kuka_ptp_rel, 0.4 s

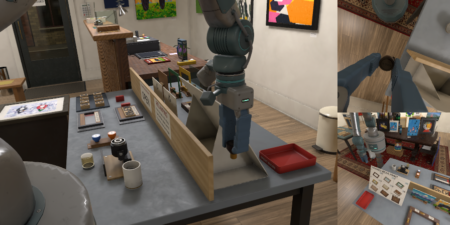R joints -5 41 108 0 30 23, 556 46 226, 0 0 -100, 31 95 0, 33. Torso joints 389. Base. Camera 61 -378 559, 56 75 -36, 78 -62 -7

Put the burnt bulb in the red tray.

PTP_REL {A1 -0.02, A2 -0.13, A3 0.19, A4 -0.01, A5 -0.10, A6 0.03}
GRIP(22.4)
SET_base({forward 104.7, left -57.2, turn_left 2.64})
